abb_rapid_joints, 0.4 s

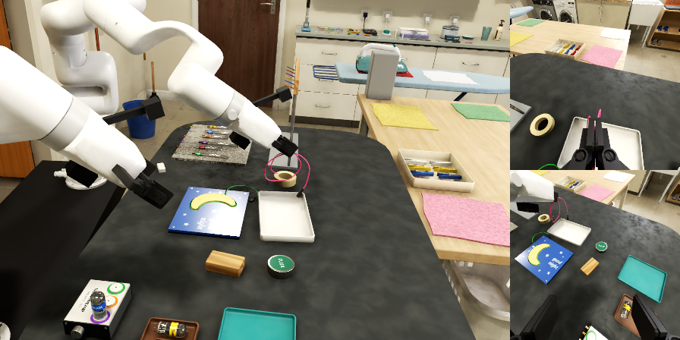R joints 22 -64 -21 161 -7 38 -17, 400 -298 1082, 64 30 -71, 42 -91 0, 89. L joints -108 -22 141 101 -51 34 88, 643 -11 1031, 80 16 -58, 20 -98 0, 1. Camera 526 -903 1412, 5 89 -44, 100 -3 5
T_ROB_R: MoveAbsJ [21.5,-64.4,-21.5,160.9,-7.4,38.3,-16.9], vmax, fine, tool0;
T_ROB_R: g_MoveTo 89.0;
T_ROB_L: MoveAbsJ [-108.4,-22.3,141.1,100.6,-51.4,33.7,88.0], vmax, fine, tool0;
T_ROB_L: g_MoveTo 0.9;

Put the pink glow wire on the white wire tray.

T_ROB_L: MoveAbsJ [-108.0,-24.7,138.6,104.8,-55.6,28.7,94.7], vmax, fine, tool0;
T_ROB_L: g_MoveTo 0.0;
